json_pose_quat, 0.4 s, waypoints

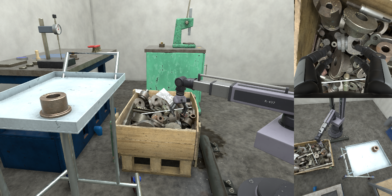R 710 162 251, 1 2 -100, 45 89 3, 60, tips 19 -38 146, 18 37 147, -18 37 147, -18 -38 147. Camera -153 1117 868, 74 -57 -36, -61 -79 -1
{"arm": {"position": [0.710, 0.162, 0.251], "rotation": [0.003, 0.233, 0.972, 0.013], "gripper": 0.060, "thumb": [0.019, -0.038, 0.146], "index": [0.018, 0.037, 0.147], "middle": [-0.018, 0.037, 0.147], "ring": [-0.018, -0.038, 0.147]}}

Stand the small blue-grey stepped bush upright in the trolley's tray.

{"arm": {"position": [0.710, 0.161, 0.169], "thumb": [0.019, -0.038, 0.147], "index": [0.018, 0.038, 0.147], "middle": [-0.018, 0.038, 0.147]}}
